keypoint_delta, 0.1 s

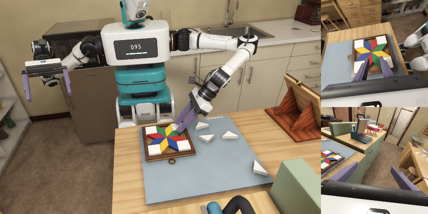R -444 399 691, 35 44 -83, -89 -11 -44, 128. L 46 586 701, -61 79 -8, -13 0 99, 40. Base. Camera 669, -3 57 82, 100 6 0

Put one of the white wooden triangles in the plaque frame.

R500500500 L539488490503502508502502498 B500500500
